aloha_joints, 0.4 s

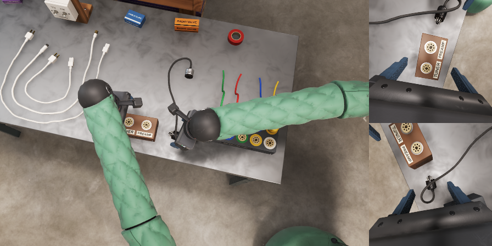R joints 84 4 -92 71 72 -67 -142, 906 256 82, 30 21 -93, 55 -83 -1, 82. L joints 75 28 -61 43 78 -102 59, 1024 375 94, -18 -19 -97, -73 69 0, 110. Torso joints 619. Camera 717 365 967, 23 -15 -96, -54 -84 1
[1.315, 0.492, -1.061, 0.754, 1.353, -1.785, 1.028, 1.00, 1.461, 0.062, -1.604, 1.243, 1.252, -1.177, -2.484, 0.75, 0.619]

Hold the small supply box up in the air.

[1.309, 0.491, -1.058, 0.751, 1.351, -1.778, 1.041, 1.00, 1.457, 0.065, -1.605, 1.246, 1.253, -1.167, -2.524, 0.75, 0.619]
